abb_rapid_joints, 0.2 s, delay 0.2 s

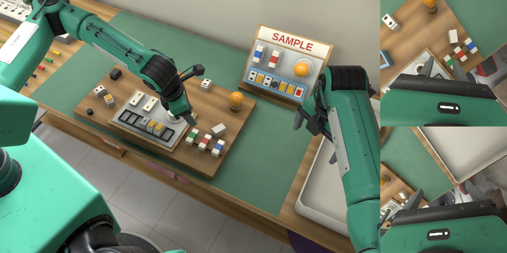R joints 112 56 -104 95 -78 93 -126, 604 -361 218, 0 1 -100, -28 -96 0, 110. L joints 95 25 -97 113 76 -71 54, 534 -15 120, 28 -21 -94, -62 -79 0, 50. Torso joints 561. Camera 68 -448 942, 43 40 -81, 64 -77 -4
T_ROB_R: MoveAbsJ [111.9,56.0,-104.4,94.8,-77.6,92.6,-126.3], vmax, fine, tool0;
T_ROB_R: g_MoveTo 110.0;
T_ROB_L: MoveAbsJ [95.4,24.5,-96.5,113.1,76.0,-71.4,53.6], vmax, fine, tool0;
T_ROB_L: g_MoveTo 49.8;
Set_torso [561.4];

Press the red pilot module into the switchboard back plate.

T_ROB_R: MoveAbsJ [111.9,56.0,-104.4,94.8,-77.5,92.7,-126.2], vmax, fine, tool0;
T_ROB_L: MoveAbsJ [93.3,14.9,-97.5,106.6,61.8,-74.0,75.7], vmax, fine, tool0;
